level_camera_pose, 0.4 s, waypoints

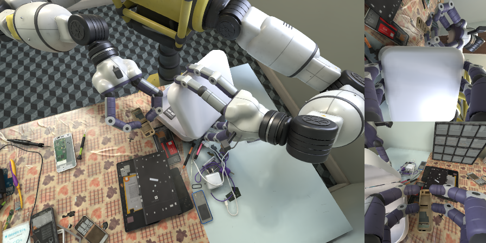R -109 593 255, 47 57 -68, -82 0 -57, 23, tips 29 -26 208, 29 23 206, -29 30 209, -29 -30 209. L 68 551 318, -69 50 53, -36 -87 35, 202, tips 29 122 230, 29 -129 226, -29 -130 226, -29 123 229. Camera 720, 3 91 42, 100 -3 0
R473648314547557432418500443023t500500500i500500500m500500500r500500500 L517638330431550553464413535202t500500500i500500500m500500500r500500500

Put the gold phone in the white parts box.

R493648328556557440427500432023m500493497r500507497 L517638330432550553464414535202t500474508i500535512m500532511r500462510
